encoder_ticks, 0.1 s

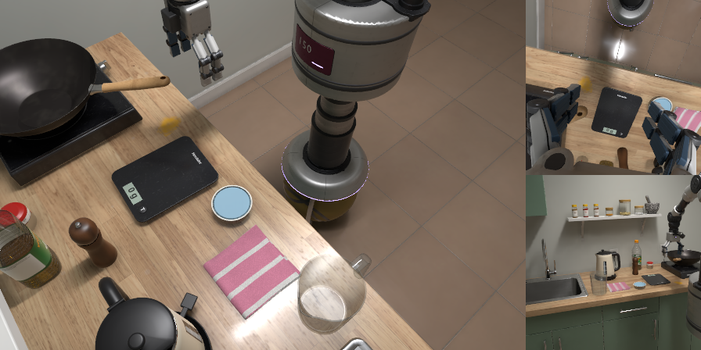R joints 1 29 102 0 47 -1, 509 -11 249, 2 -1 -100, 0 100 -1, 106. Torso joints 228. Camera 825 610 847, -34 -43 -83, -77 63 -1
2062,2375,3213,2044,2588,2039,106,228

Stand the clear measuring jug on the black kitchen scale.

1985,2352,3263,2041,2530,2117,101,228
